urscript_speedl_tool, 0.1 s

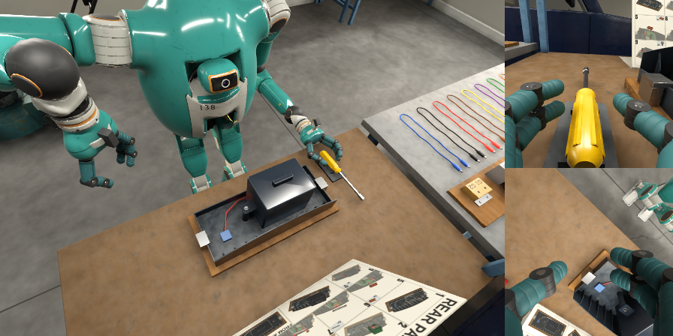R -252 447 281, 0 100 0, 30 0 95, 40, tips 0 -29 145, 12 28 147, -12 28 146. L 316 696 513, 48 0 -88, -88 0 -48, 46, tips 0 32 145, 12 -31 146, -12 -31 147. Base. Camera 742, 5 83 55, 100 -6 0

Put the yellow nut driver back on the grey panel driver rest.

speedl(in_tool([0.000, 0.000, 0.000, 0.00, 0.00, 0.00]), a=5) # right
rq_move(174) # right
set_thumb([0.000, 0.000, 0.000]) # right
set_index([0.000, 0.000, 0.000]) # right
set_middle([0.000, 0.000, 0.000]) # right
speedl(in_tool([0.116, -0.011, 0.012, 0.00, 0.00, 0.00]), a=5) # left
rq_move(161) # left
set_thumb([0.000, 0.000, 0.000]) # left
set_index([0.000, 0.000, 0.000]) # left
set_middle([0.000, 0.000, 0.000]) # left
set_base([0.000, 0.000, 0.00])
